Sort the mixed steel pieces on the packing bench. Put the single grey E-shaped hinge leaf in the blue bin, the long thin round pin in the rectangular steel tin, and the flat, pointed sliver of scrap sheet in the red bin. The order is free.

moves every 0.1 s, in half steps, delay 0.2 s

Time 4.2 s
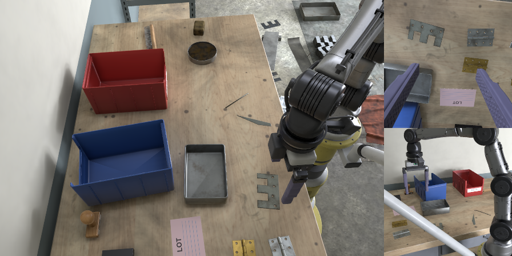C554 R537647322500600500507500400080e583578378

hold
R501508504500492500500
R502520510500478500500
R504528516500468500500
R504532516500464500500
R504532516500464500500
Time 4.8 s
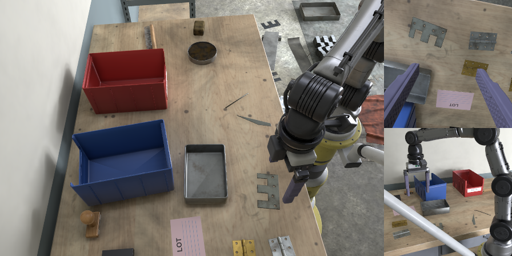C554 R537651324500600500521500402080e583578379

R504532517500464500500
R504534517500464500500
R502532516500464500500
R502532516500464500500
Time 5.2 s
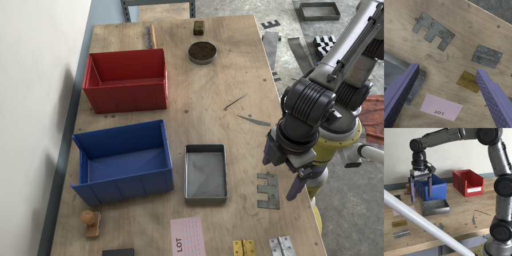C554 R538659328500600500551500414080e584578381

R504532516500464500500
R504532516500464500500
R504532517500464500500
R504532517500464500500
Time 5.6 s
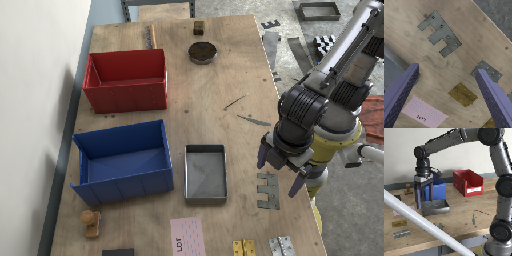C554 R539665331500600500570500428080e585578382

R504532516500464500500
R504532516500464500500
R504534517500462500500
R504534516500462502500
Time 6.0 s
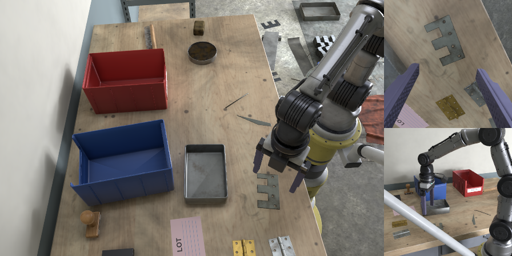C554 R540672334500600500587500450080e585579383

R504536516500464502500
R504544516500466500500
R502554516500466500500
R501552512500474500500
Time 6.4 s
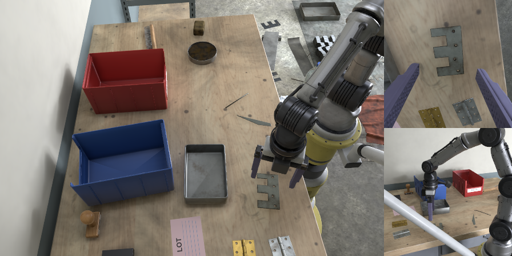C554 R541683338500600500598500479080e584580382

R501542506500486500500
R501526504500494500500
R500512502
hold
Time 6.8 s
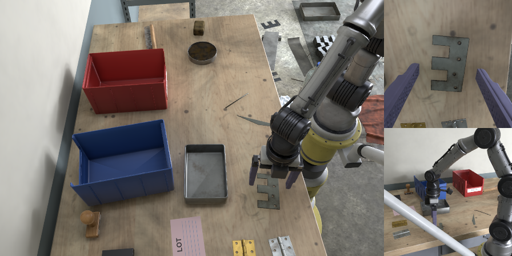C554 R541690340500600500599500490080e581581380

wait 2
R500502498
R500506498
R501510498
R501512498
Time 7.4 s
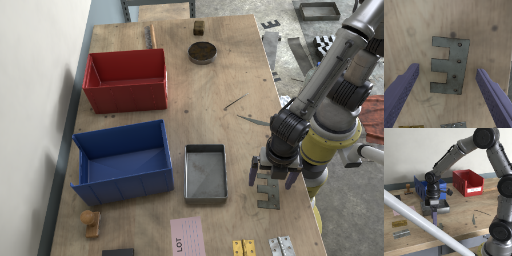C554 R541691340500600500599500490080e580582379

R500512498
R500510498
R500510498
R500512498
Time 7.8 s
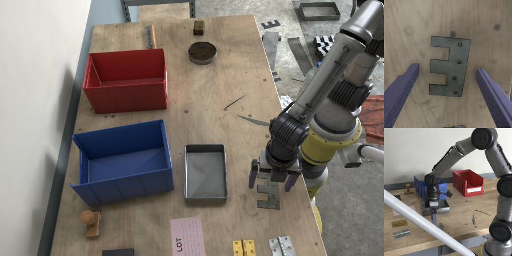C554 R541693339500600500599500490080e579583378

R500512500
R500512500
R500512500
R500510500
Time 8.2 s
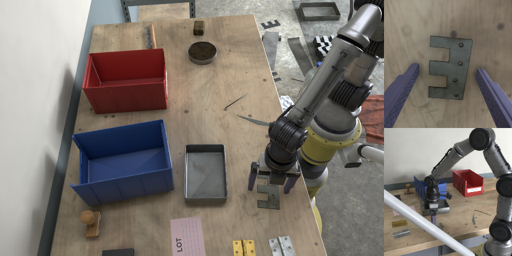C554 R541696339500600500599500490080e578583377

R500500500
hold
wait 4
R500500500500500500460
R500500500500500500460
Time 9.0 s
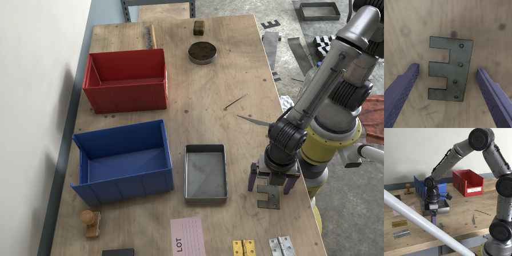C554 R541696339500600500599500490080e578583377

R500500500500500500460
R500500500500500500490
R500498500500500500490
R500490500500500500490
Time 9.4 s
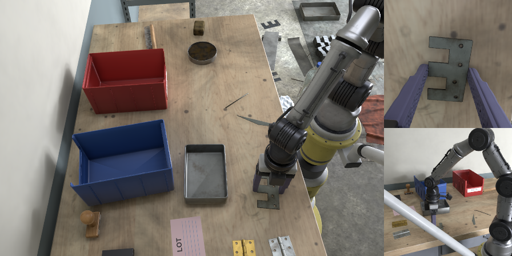C554 R541696339500600500599500490055e578583377

R500476500
R500458500
R500452500
R500470498
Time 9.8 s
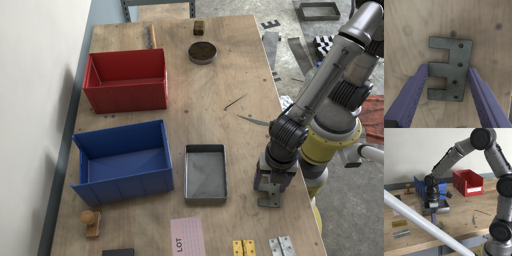C554 R541691339500600500599500490055e580582379

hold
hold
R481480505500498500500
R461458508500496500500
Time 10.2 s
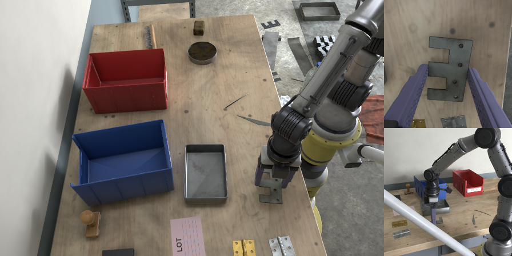C554 R540687339500600500599500490055e582581381

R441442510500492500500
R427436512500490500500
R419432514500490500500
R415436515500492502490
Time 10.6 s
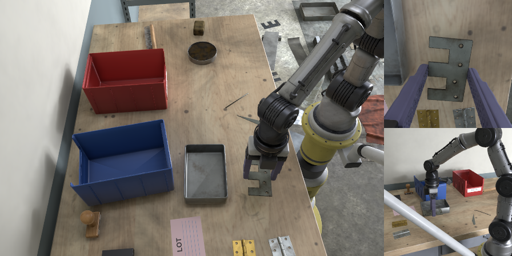C554 R529676341500600500600500495052e579580382

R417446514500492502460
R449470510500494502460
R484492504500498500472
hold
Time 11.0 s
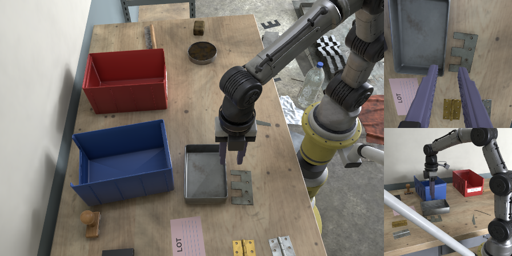C554 R513665344500600499600500501006e572581381

hold
R522512488500502500540
R544528477502504500540
R555556472502504500536
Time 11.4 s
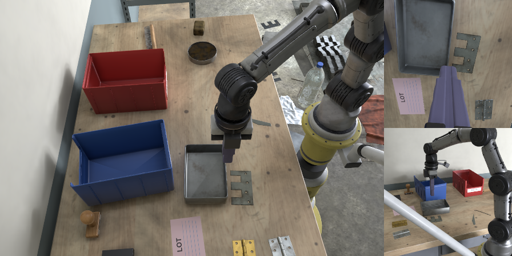C554 R515666343500600499600500500008e573581381

R553578473500504500500
R540588478500504500500
R523586486498504500500
R513568495
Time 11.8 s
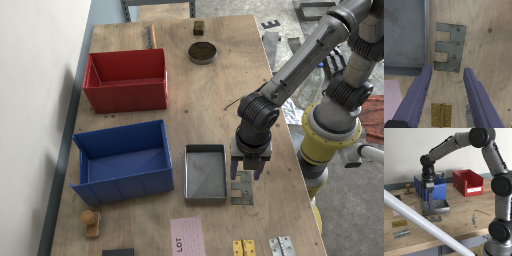C554 R525681337500600501600500497044e574583377

R506544499500500500500
R502522500
hold
hold
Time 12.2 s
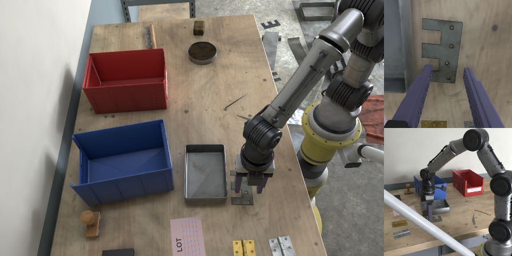C554 R527692336500600500600500496044e571585374

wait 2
R498514500
R498528500500502500500
R500526502
R500514502
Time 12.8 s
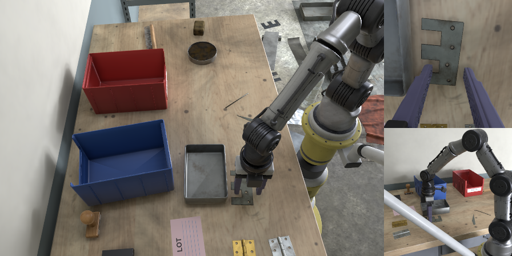C554 R527695336500600500600500496044e570586373

hold
R500502500
R500502500500500500460
R500502500500500500460
R500502500500500500460
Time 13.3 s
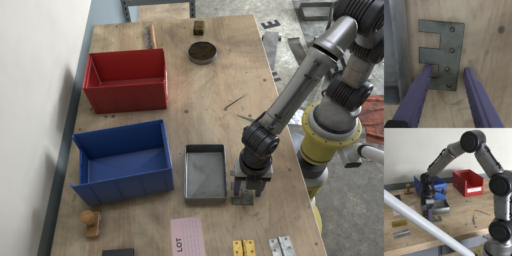C554 R527696337500600500600500495044e569587373

R500502500500500500471
hold
R500492500
R500480500
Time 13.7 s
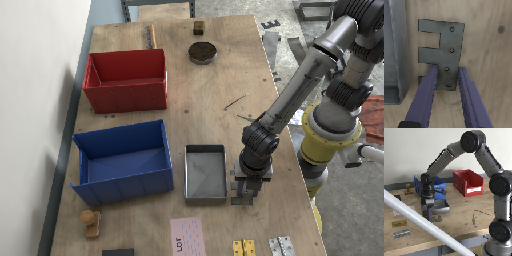C554 R527696336500600500600500495028e569587373

R500460500
R500450500
R500464500
hold
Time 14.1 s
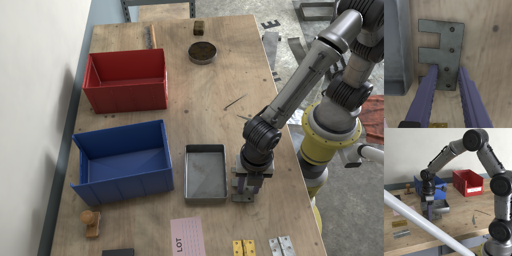C554 R527688337500600500600500495028e572584375

hold
hold
R488478503500510500500
R476452504500522500500
R463438507500530500500
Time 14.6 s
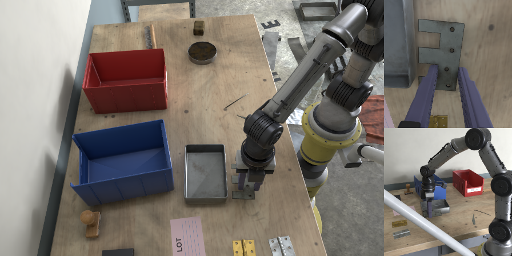C554 R525684337500600500600500490028e573584376

R455434509500534500500
R447434511500536500500
R443434512500536500500
R439438513502536500500
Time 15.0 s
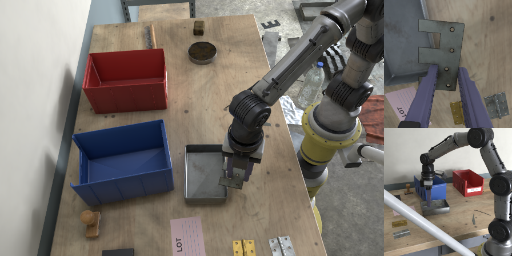C554 R515670339500600500594500465028e572582379

R437442513500536502500
R433450514500536502500
R432454515499536504500
R428462516497536505500
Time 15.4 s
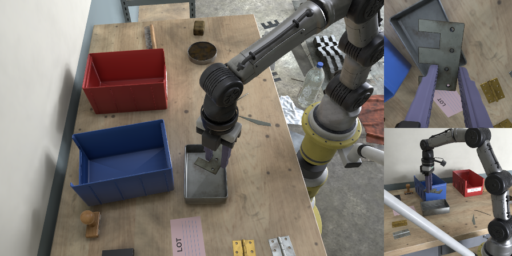C554 R501658342500600500580500440028e565584378

R423468515498536507500
R421476515498536507500
R421482515496534509500
R419488516494534510500
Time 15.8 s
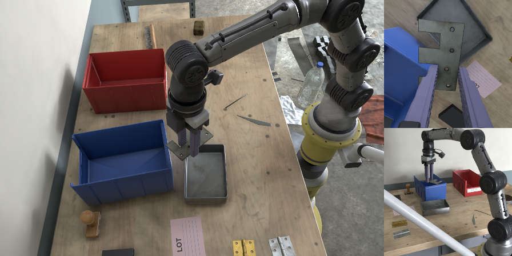C554 R486652345495600499564502423028e555588377

R417494516494534510500
R416498517494534510500
R416506517492534510500
R417526516494532508500
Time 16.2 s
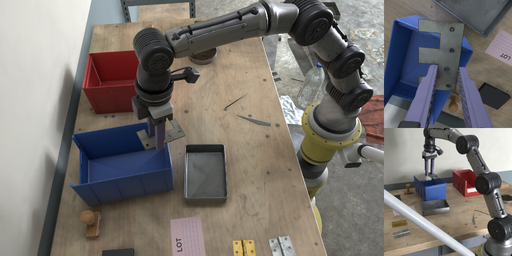C554 R466650349487599496538501408028e543596377

R425550514495530503500
R447574509497522497500
R470592505500512492500
R488604503503504489500
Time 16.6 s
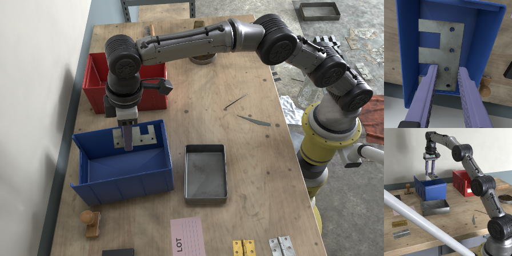C554 R452660351486599495521498402028e530608376

R499604502505500488500
R502600500505500486500
R502590500503500487500
R502570500502500491500
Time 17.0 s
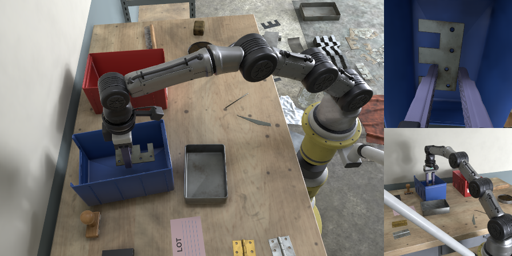C554 R451685352496600499518500402028e524618374

R502548500501500496500
R502526500501500498500
R500514500501500498514
hold
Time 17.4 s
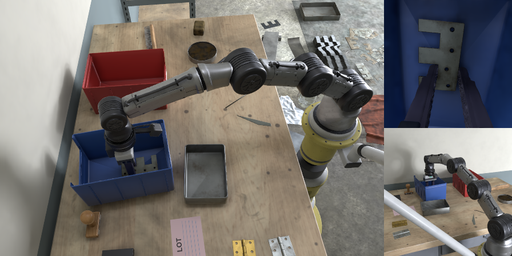C554 R451694352499600500518500402028e521623373

hold
hold
hold
hold
R500474500499500502500
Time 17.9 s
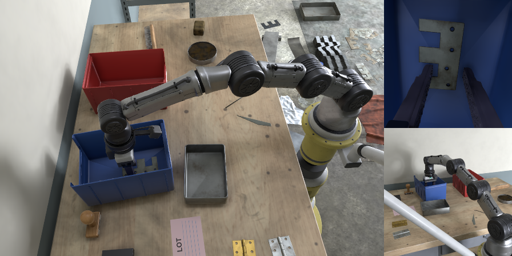C554 R451695352500600500518500402042e520624373

R500446500498500507500
R498420500496500509500
R500406500497500511500
R500396500497500513500
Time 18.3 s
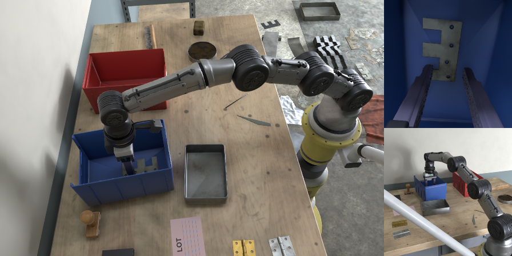C554 R451682352495600498518499402042e523619374

R502396501497500511500
R513404511498498509500
R527418524499496504494
R549448541501492498500
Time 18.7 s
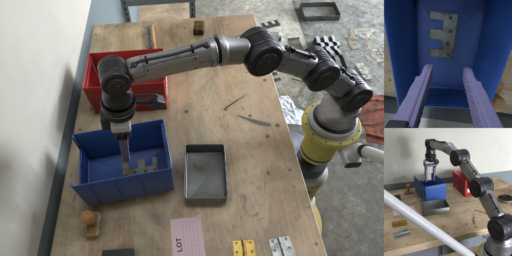C554 R452662353487599496519499402042e530609376

R570476557504488493500
R578494567504486491500
R581504571505488488500
R583512568505488488500
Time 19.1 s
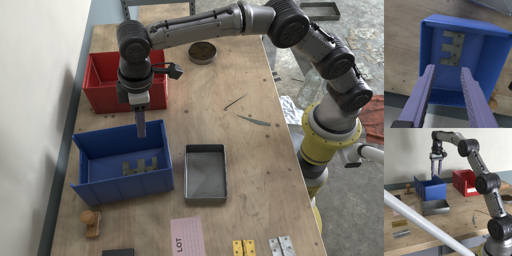C554 R466655364491600497527500404036e542595384

R581516569504486491500
R578522567502486491500
R578528565502486493500
R576534566501486496500
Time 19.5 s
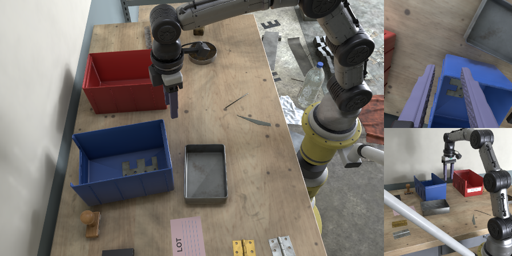C554 R486659381499600499538500407036e556586391

R573538564501486498500
R573540562502488500500
R571542563502488500500
R571542563502486500500
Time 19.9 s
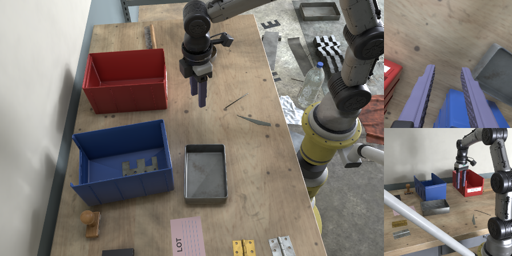C554 R500667394500600500546500411036e569581397

R571544563500486500500
R570548561500486500500
R566552558501486498500
R556558550502488500500
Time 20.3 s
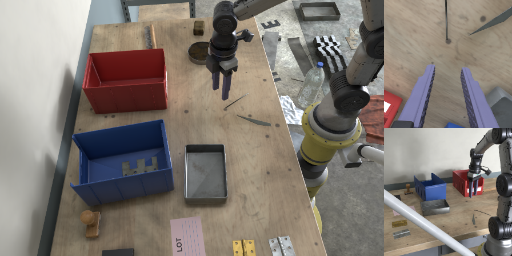C554 R516677408499600499555500416036e580579400

R544560539500490500500
R528550524500492500500
R515534513502494500500
R508518506
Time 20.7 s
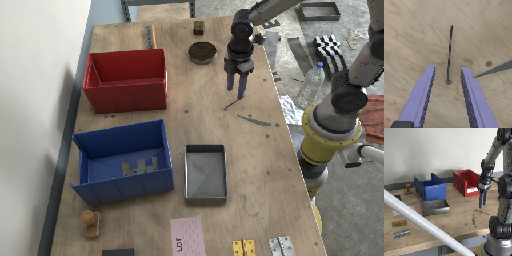C554 R526690416500600499562500422036e581581403

hold
hold
hold
hold
R497508495
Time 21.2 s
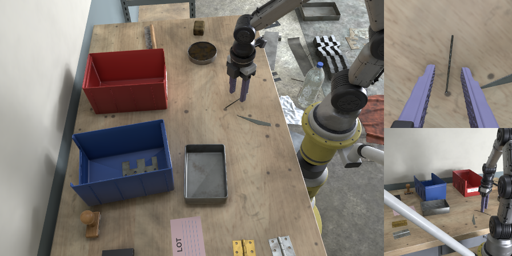C554 R526691417500600500563500422036e580581403

R494518491
R494522493
R497520495
R500514498
R500510500
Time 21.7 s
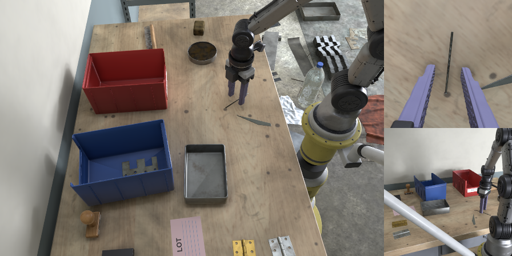C554 R525695416500600500563500422036e577582403

hold
hold
R500502500500500500464
hold
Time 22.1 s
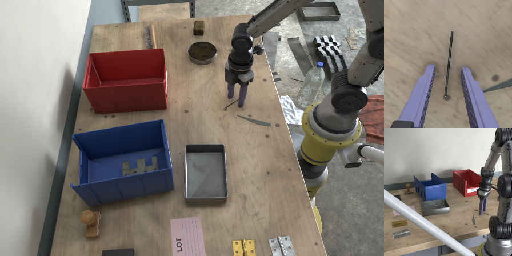C554 R525696416500600500563500422036e576583403

hold
hold
hold
hold
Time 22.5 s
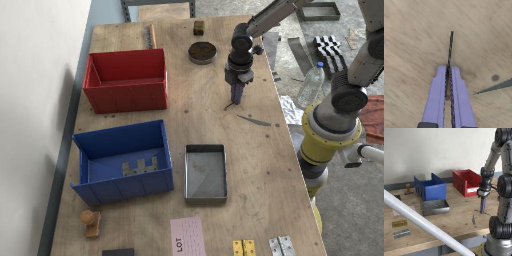C554 R525696415500600500563500422002e576583403

R500496500
R500488500
R500470500
R498452500
R500456500
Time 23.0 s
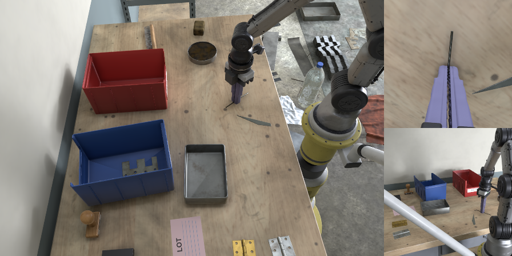C554 R525693415500600500563500422002e578582403

R500478500
R500496500
hold
hold
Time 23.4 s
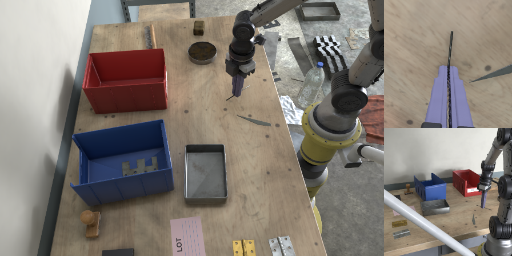C554 R525687415500600500563500422002e582580402

R494486483500490500500
R487472462500480500500
R478470446500472500500
R474476434500468500500
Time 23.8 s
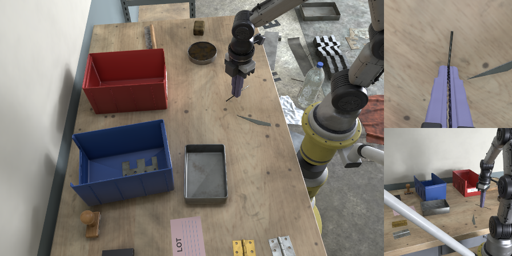C554 R523684410500600501570500429002e583580401

R471482425498466500500
R468486421498464500500
R468490421498466499500
R468492421498466500500
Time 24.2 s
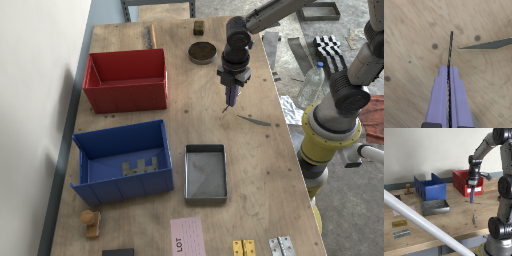C554 R517680394500600501586500450002e580580397

R470494421500466500500
R470494421500466500500
R468496421498466500500
R468498421498466500500
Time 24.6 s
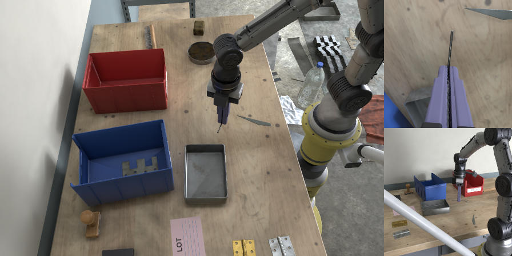C554 R510678376500600501596500474002e573581392

R468498421498466500500
R469500423498466500500
R471512425498466500500
R475528430500470500500
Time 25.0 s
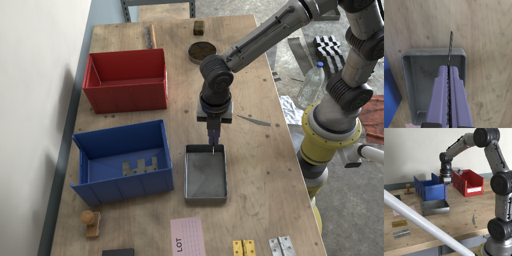C554 R503679359500600500600500499002e565584385

R480550451500480500500
R487564472498488500500
R495560487
R499544496
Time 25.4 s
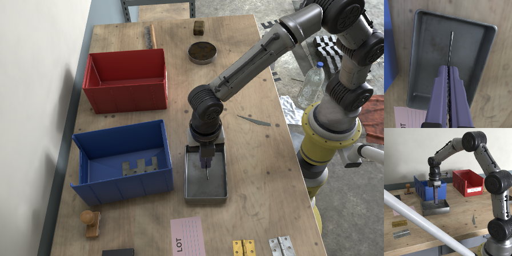C554 R500690349500600500599500514002e557590378

R500526502
R500512502500500500516
R500504500
hold
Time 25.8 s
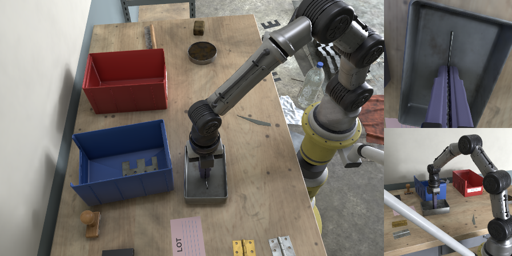C554 R500695349500600500599500514007e555592376

hold
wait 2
R500474502
R501448504500502500500
R509434510500512502500
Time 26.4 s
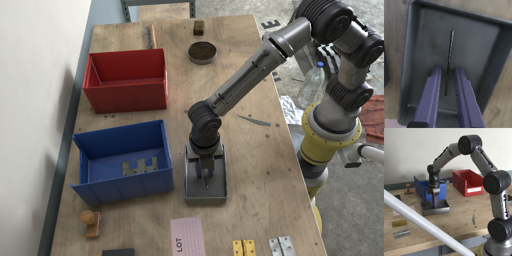C554 R500695349501600500599500514018e555592377

R519436518500522500528
R525452527500530500500
R528474530502534500500
R530490532501536498500
